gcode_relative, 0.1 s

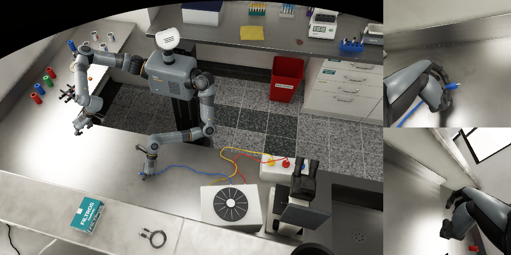R 555 -334 294, -10 -28 -96, 84 -54 7, 15, tips 17 24 108, 26 68 109, 6 44 75, -13 40 67. L 601 3 29, 15 -39 -91, -88 -46 6, 3, tips 17 -32 107, 25 -57 109, 6 -45 63, -14 -43 56. Base. Camera 1136 611 1520, -52 -25 -82, -34 94 -7

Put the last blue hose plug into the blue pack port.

T1 G91 G1 X0.0 Y0.0 Z0.0 A0.0 B0.0 C0.0 S15.4
T2 G91 G1 X-0.1 Y12.7 Z11.0 A0.4 B0.3 C-1.0 S0.0
